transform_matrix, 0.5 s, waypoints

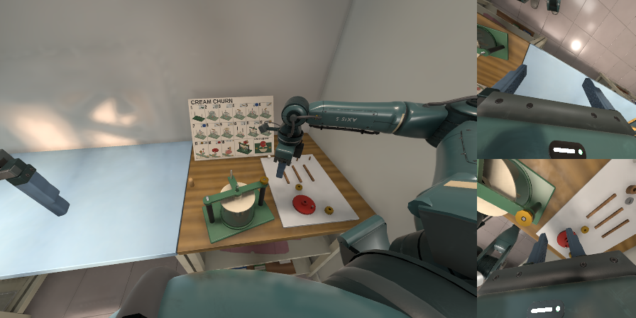R 394 -326 1028, 0 -1 -100, 66 -75 0, 37. L 338 214 1201, 0 0 -100, 0 100 0, 110. Base. Camera 106 -35 1410, 69 -31 -66, -42 -91 0
right matrix: 0.754 0.657 -0.002 0.394 0.657 -0.754 -0.005 -0.326 -0.005 0.003 -1.000 1.028; gripper: 0.037
left matrix: -1.000 -0.001 0.000 0.338 -0.001 1.000 -0.001 0.214 0.000 -0.001 -1.000 1.201; gripper: 0.110
base: 0.000 0.000 0.000

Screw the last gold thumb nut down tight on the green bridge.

right matrix: 0.096 0.995 0.000 0.394 0.995 -0.096 -0.003 -0.413 -0.003 0.000 -1.000 0.968
left matrix: -1.000 -0.001 0.001 0.338 -0.001 1.000 -0.001 0.214 -0.001 -0.001 -1.000 1.201
